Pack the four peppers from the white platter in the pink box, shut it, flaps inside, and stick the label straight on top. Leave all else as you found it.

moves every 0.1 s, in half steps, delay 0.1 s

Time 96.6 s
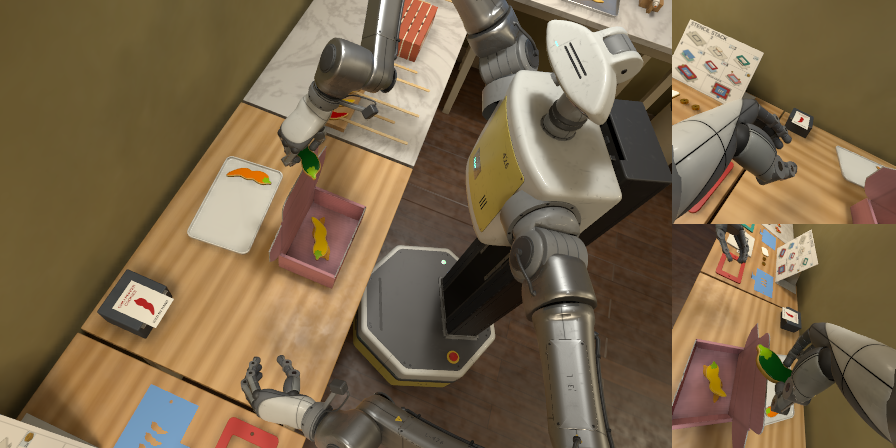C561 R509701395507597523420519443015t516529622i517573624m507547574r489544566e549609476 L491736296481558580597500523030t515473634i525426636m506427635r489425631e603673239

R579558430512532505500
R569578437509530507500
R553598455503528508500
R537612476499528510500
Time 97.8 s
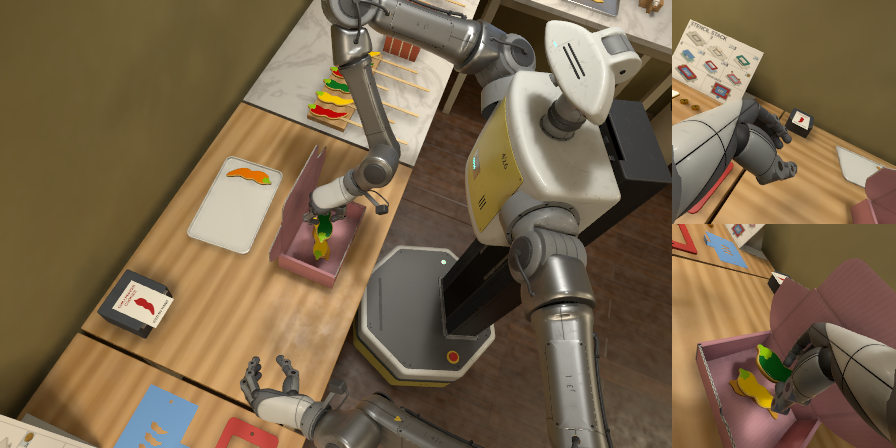C561 R520758390499600500402499480015t516529622i517573624m507547574r489544566e523651458 L491736296481558579597500523030t515473634i525426636m506427635r489425631e604673239

R502498502498500502500
hold
hold
hold
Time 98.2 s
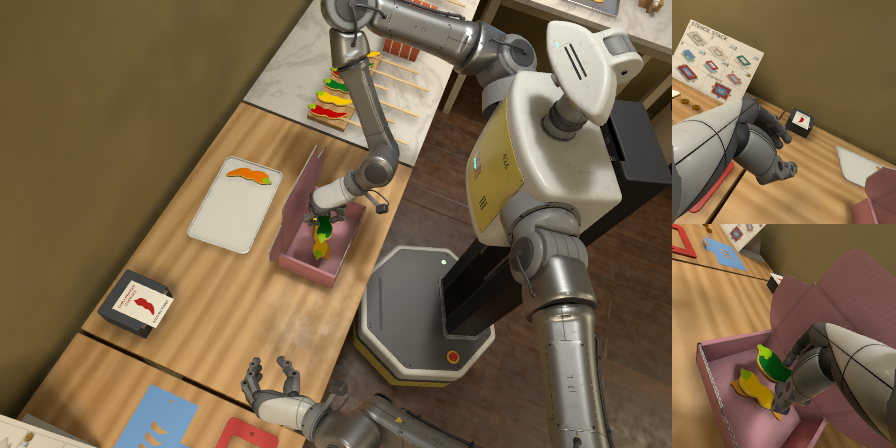C561 R520758390498600499402498480015t516529622i517573624m507547574r489544566e523651459 L491736296481558580597500523030t515473634i525426636m506427635r489425631e604673239

hold
R502498502
R500498502
hold
hold
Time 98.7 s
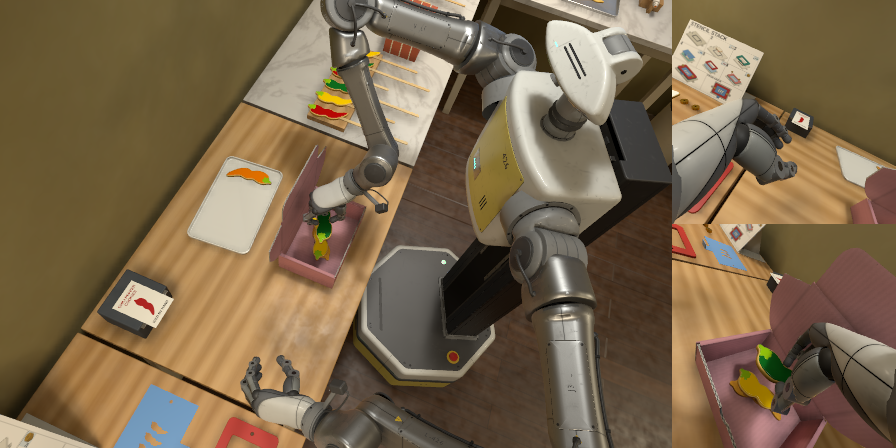C561 R519758390498600499402498480015t516529622i517573624m507547574r489544566e523651460 L491736296481558580597500523030t515473634i525426636m506427635r489425631e604673239

hold
R504524502
R504550502
R504572502e485590505
